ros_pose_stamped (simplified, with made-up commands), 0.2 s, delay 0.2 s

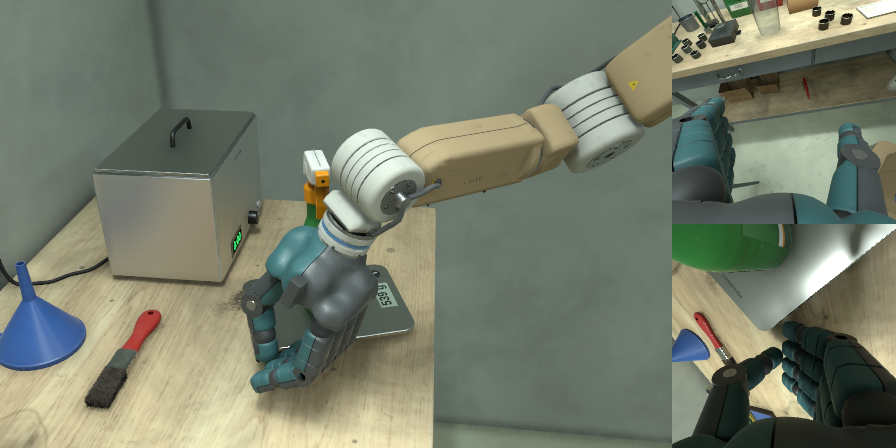R 539 -569 47, 30 -30 -90, -32 86 -40, 0, tips 0 -15 180, 43 8 183, 14 8 183, -14 8 183, -43 8 183. L 576 310 114, 59 -52 -61, -74 -65 -17, 156, tips 0 97 180, 43 -93 183, 14 -93 183, -14 -93 183, -43 -93 183. Camera 871 -14 573, -53 -70 -48, -80 61 -1
right_pose: {position: {x: 0.5394, y: -0.5693, z: 0.0467}, orientation: {x: -0.192, y: 0.957, z: -0.183, w: 0.120}}
right_gripper: {position: 0.0000}
right_thumb: {thumb_x: 0.0000, thumb_y: -0.0153, thumb_z: 0.1804}
right_index: {index_x: 0.0427, index_y: 0.0079, index_z: 0.1834}
right_middle: {middle_x: 0.0142, middle_y: 0.0079, middle_z: 0.1834}
right_ring: {ring_x: -0.0142, ring_y: 0.0079, ring_z: 0.1834}
right_little: {little_x: -0.0427, little_y: 0.0079, little_z: 0.1834}
left_pose: {position: {x: 0.5762, y: 0.3101, z: 0.1140}, orientation: {x: 0.801, y: -0.405, z: 0.427, w: 0.112}}
left_gripper: {position: 0.1564}
left_thumb: {thumb_x: 0.0000, thumb_y: 0.0966, thumb_z: 0.1802}
left_index: {index_x: 0.0427, index_y: -0.0934, index_z: 0.1834}
left_middle: {middle_x: 0.0142, middle_y: -0.0934, middle_z: 0.1834}
left_ring: {ring_x: -0.0142, ring_y: -0.0934, ring_z: 0.1834}
left_little: {little_x: -0.0427, little_y: -0.0934, little_z: 0.1834}

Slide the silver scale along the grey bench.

right_pose: {position: {x: 0.5394, y: -0.5697, z: 0.0377}, orientation: {x: -0.192, y: 0.957, z: -0.182, w: 0.120}}
right_gripper: {position: 0.0004}
right_thumb: {thumb_x: 0.0000, thumb_y: -0.0031, thumb_z: 0.1759}
right_index: {index_x: 0.0427, index_y: 0.0026, index_z: 0.1820}
right_middle: {middle_x: 0.0142, middle_y: 0.0026, middle_z: 0.1820}
right_ring: {ring_x: -0.0142, ring_y: 0.0026, ring_z: 0.1820}
right_little: {little_x: -0.0427, little_y: 0.0026, little_z: 0.1820}
left_pose: {position: {x: 0.5761, y: 0.3101, z: 0.1140}, orientation: {x: 0.800, y: -0.405, z: 0.427, w: 0.112}}
